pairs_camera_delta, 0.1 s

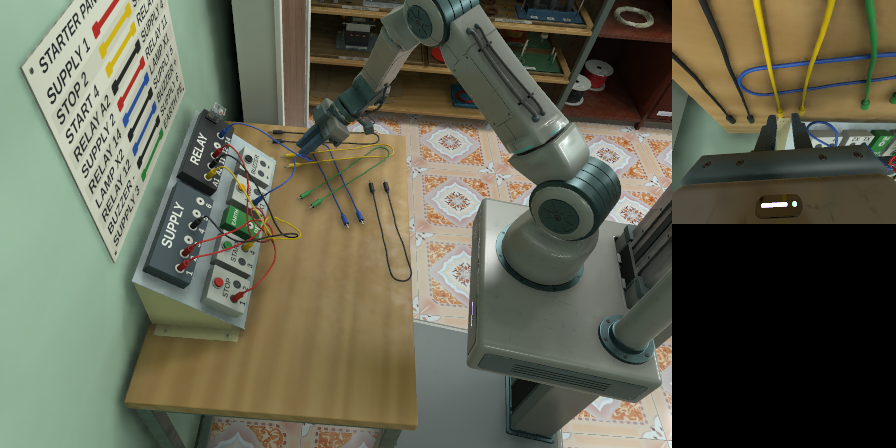R -80 -189 1264, -72 56 40, 25 76 -60, 21. Base. Camera 1692, 6 -64 -77

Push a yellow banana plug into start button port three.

position x=-4 y=+11 z=-11 rotation rx=+0.3 ry=+1.1 rz=+1.7 | base forward=+0 left=+0 turn_left=+0.0
